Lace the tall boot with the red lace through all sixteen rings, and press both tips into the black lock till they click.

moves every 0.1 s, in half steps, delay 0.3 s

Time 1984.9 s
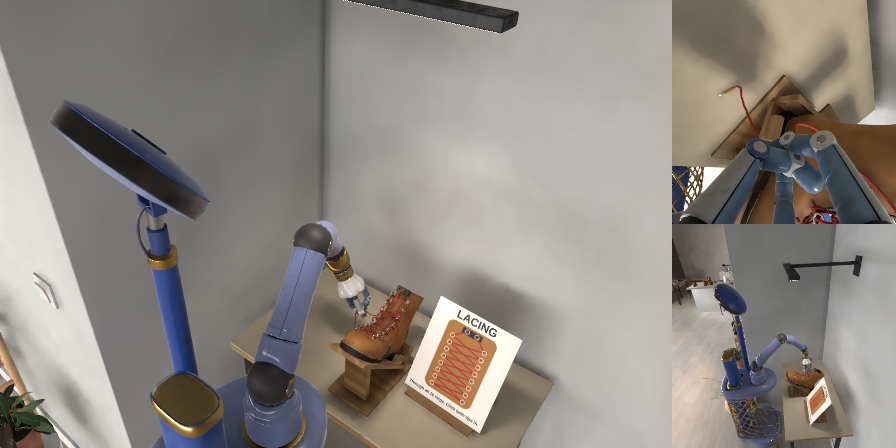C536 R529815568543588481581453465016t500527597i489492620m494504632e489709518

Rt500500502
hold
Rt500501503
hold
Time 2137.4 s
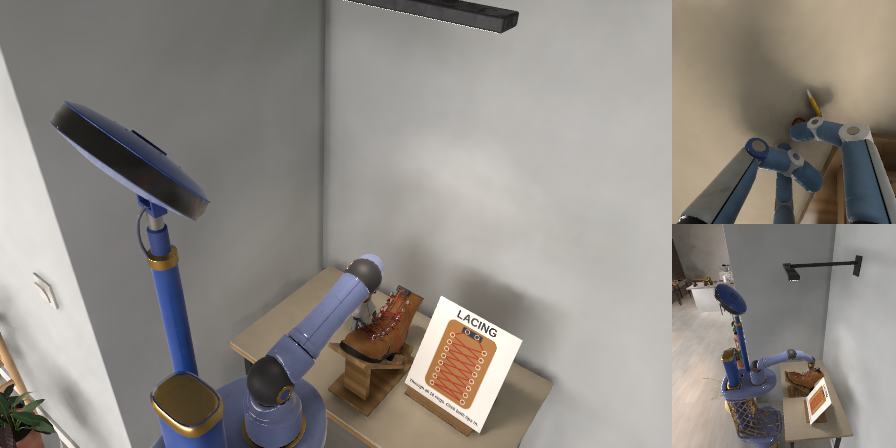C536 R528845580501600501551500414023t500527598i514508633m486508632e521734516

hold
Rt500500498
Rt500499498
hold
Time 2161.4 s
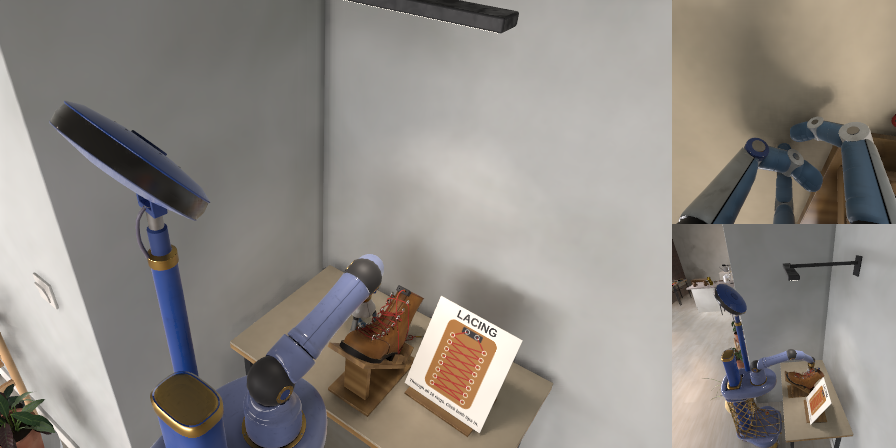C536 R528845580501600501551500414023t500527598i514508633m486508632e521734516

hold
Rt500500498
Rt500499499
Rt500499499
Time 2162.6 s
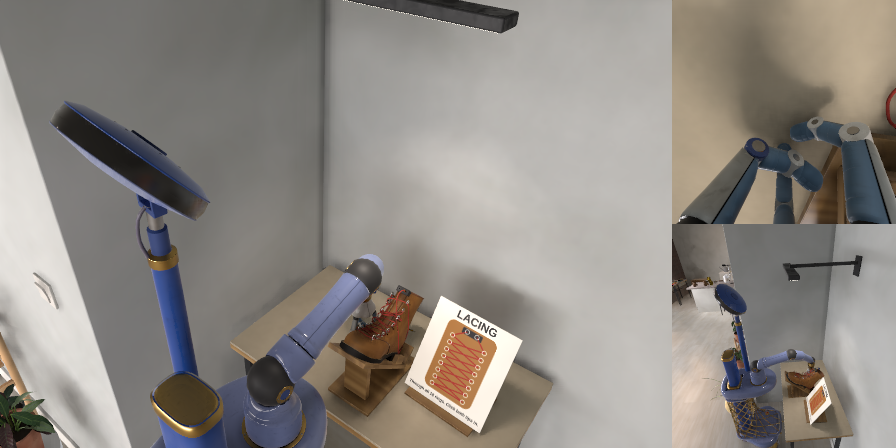C536 R528845580501600501551500414024t500528599i514508633m486508632e521734516

hold
hold
Rt500500499
hold
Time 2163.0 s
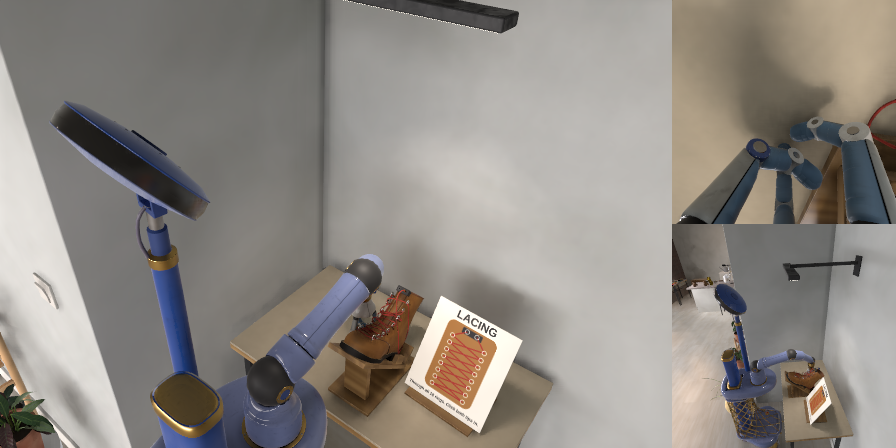C536 R528845580501600501551500414023t500527599i514508633m486508632e521734516

hold
Rt500500501
hold
Rt500501502
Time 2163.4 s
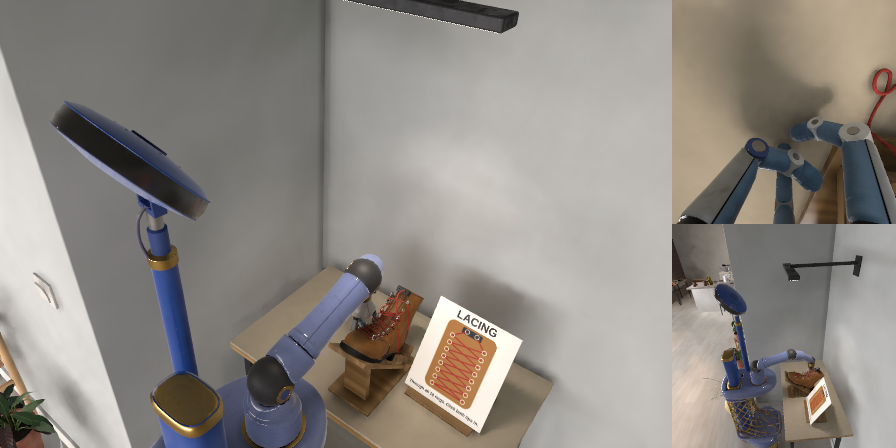C536 R528845580501600501551500414023t500527598i514508633m486508632e521734516

hold
Rt500500498
Rt500499499
hold
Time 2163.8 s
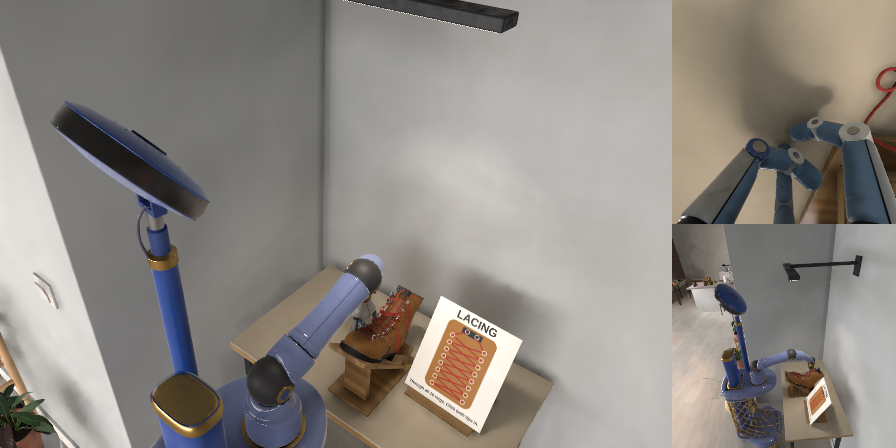C536 R528845580501600501551500414024t500528600i514508633m486508632e521734516

Rt500499499
Rt500500499
Rt500501500
hold
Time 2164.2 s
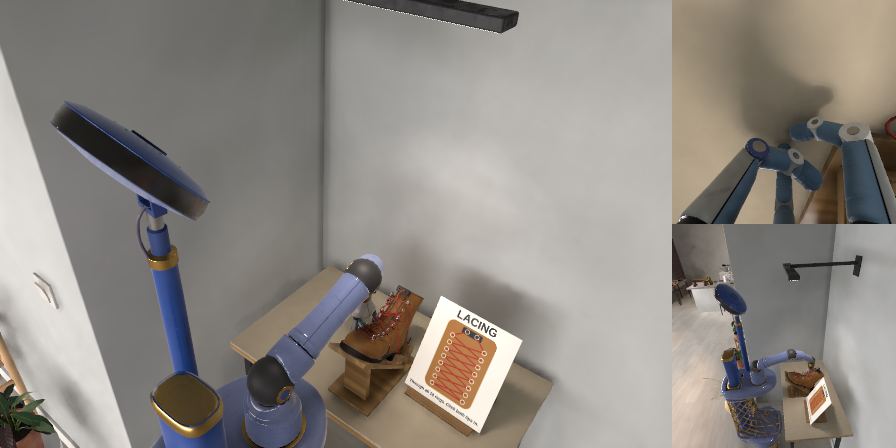C536 R528845580501600501551500414023t500527598i514508633m486508632e521734516

Rt500501501
Rt500500502
hold
Rt500499499
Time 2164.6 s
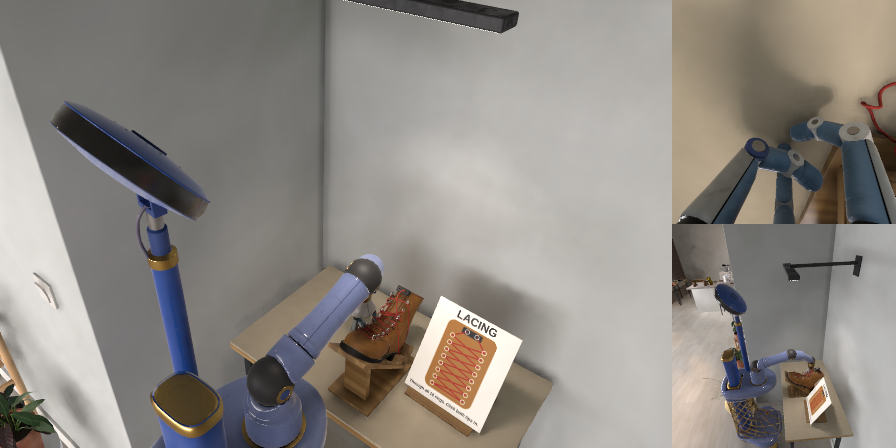C536 R528845580501600501551500414024t500528599i514508633m486508632e521734516

Rt500499499
Rt500499499
Rt500500499
hold
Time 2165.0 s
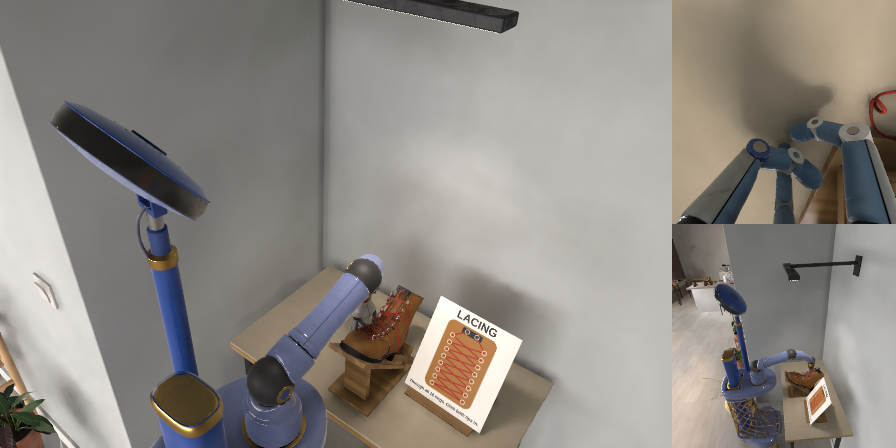C536 R528845580501600501551500414023t500527599i514508633m486508632e521734516

hold
Rt500500501
Rt500500502
Rt500501502
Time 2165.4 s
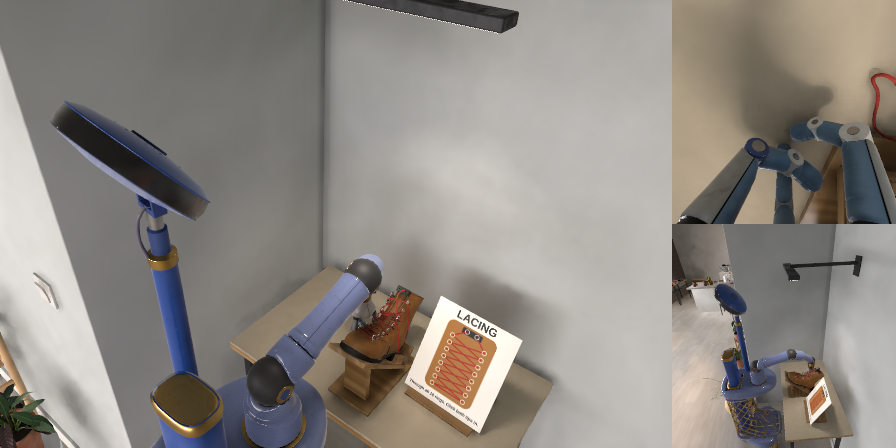C536 R528845580501600501551500414023t500527598i514508633m486508632e521734516

hold
Rt500500498
Rt500499499
Rt500499499
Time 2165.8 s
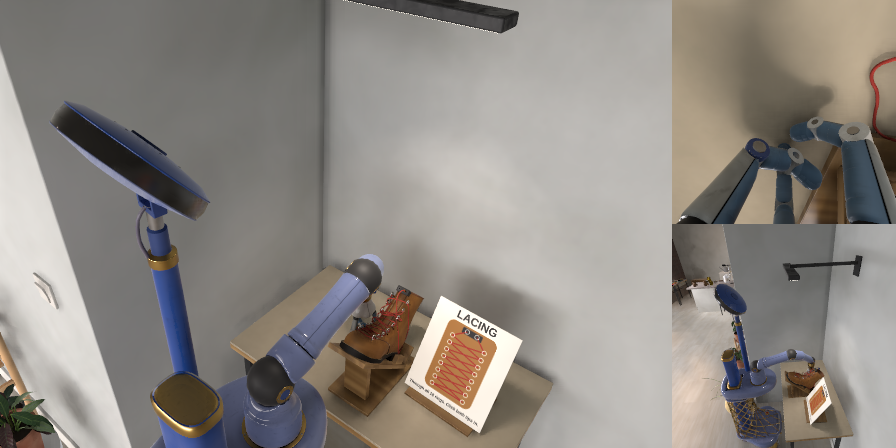C536 R528845580501600501551500414024t500528600i514508633m486508632e521734516

Rt500499499
Rt500500499
Rt500501500
hold
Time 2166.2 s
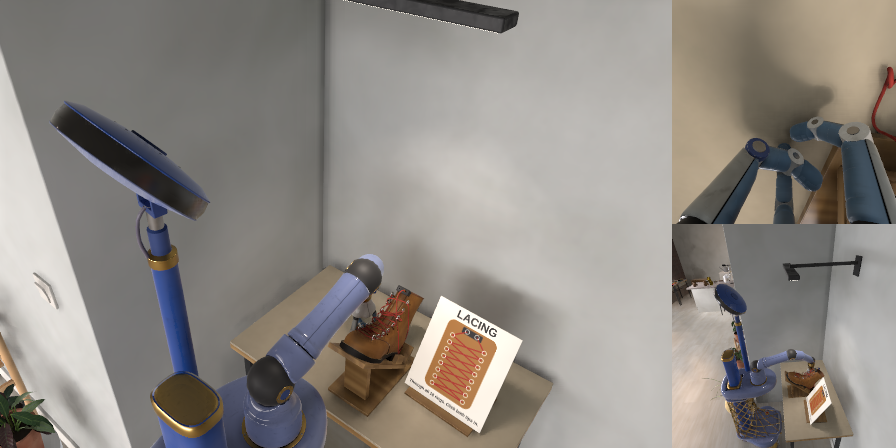C536 R528845580501600501551500414023t500527598i514508633m486508632e521734516

Rt500501502
Rt500500502
hold
Rt500499499
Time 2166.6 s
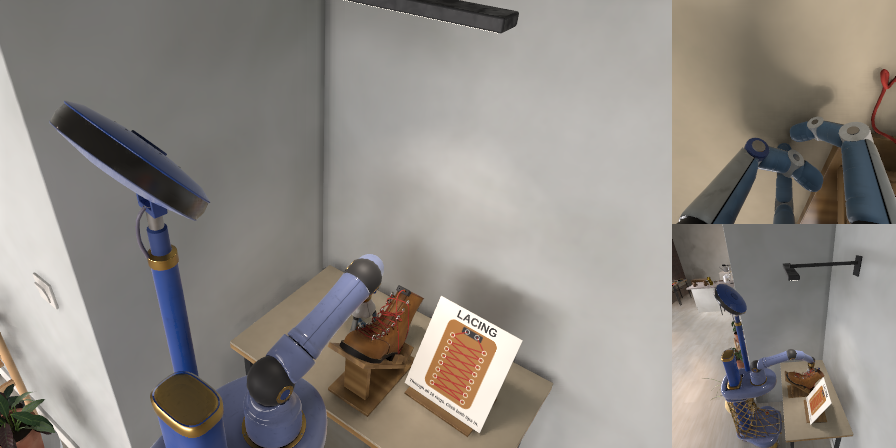C536 R528845580501600501551500414024t500528598i514508633m486508632e521734516

Rt500499499
Rt500499499
Rt500500498
Rt500500499
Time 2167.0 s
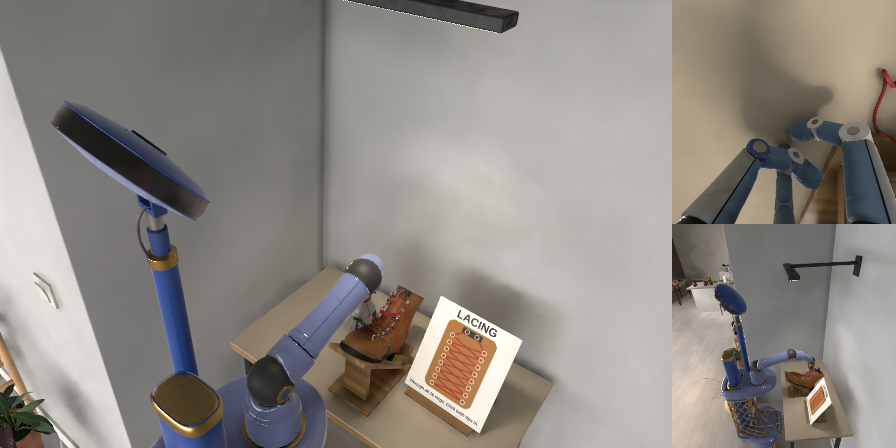C536 R528845580501600501551500414023t500527599i514508633m486508632e521734516

hold
Rt500500501
Rt500501502
Rt500501502
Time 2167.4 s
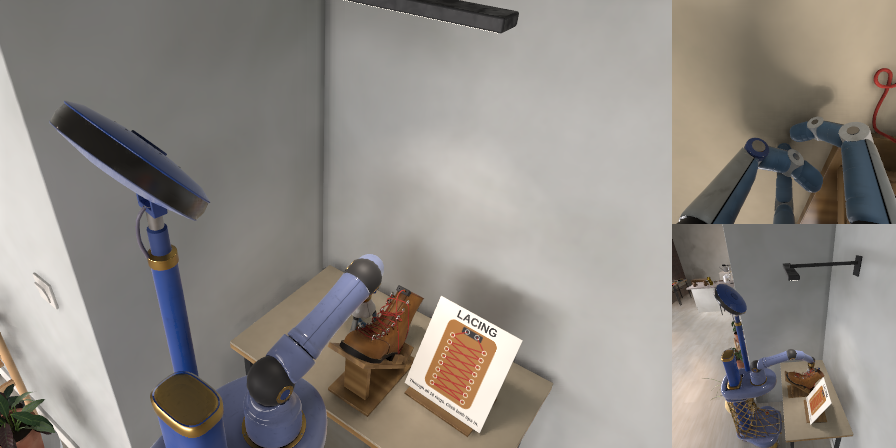C536 R528845580501600501551500414023t500527597i514508633m486508632e521734516

hold
Rt500499498
Rt500499499
Rt500499499
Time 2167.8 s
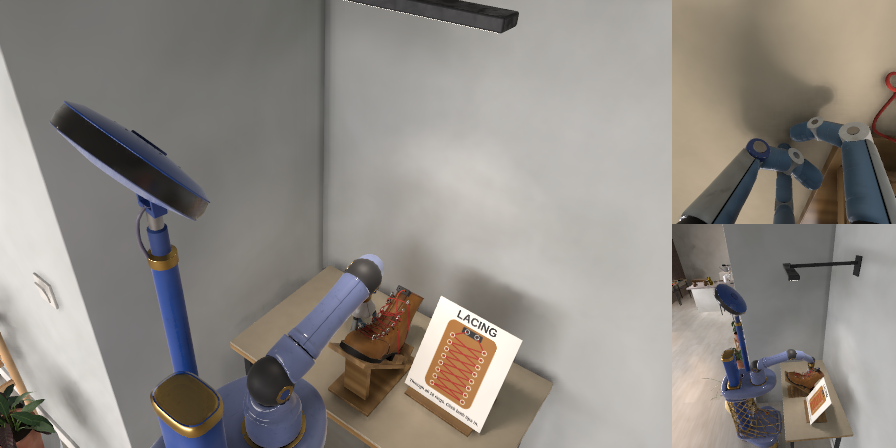C536 R528845580501600501551500414024t500528600i514508633m486508632e521734516

Rt500500499
Rt500500499
Rt500501500
Rt500500501
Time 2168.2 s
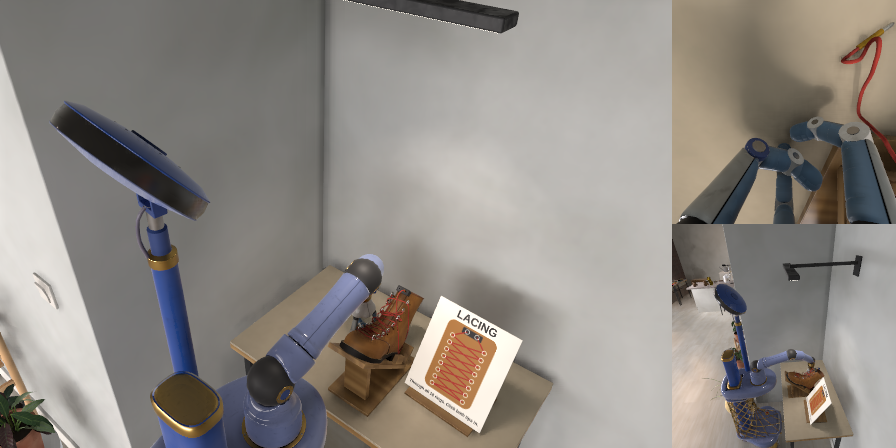C536 R528845580501600501551500414023t500527598i514508633m486508632e521734516

Rt500500502
Rt500500502
hold
Rt500500498
